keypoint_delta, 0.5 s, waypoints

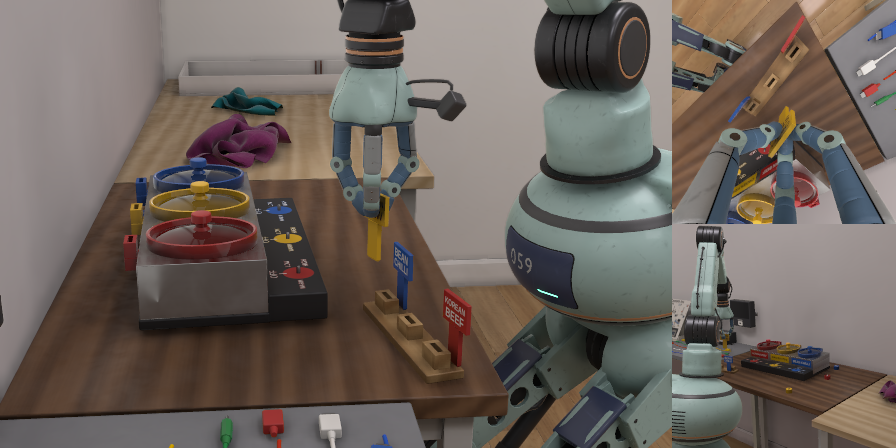R 40 289 933, 0 100 -1, -89 0 -46, 1, tips 0 -10 146, 6 5 145, -5 5 146. Base. Camera 456, 0 32 95, 100 0 0

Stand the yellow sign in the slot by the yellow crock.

R336475614516500501483500499t500522487i480484484m521483481 B500500500
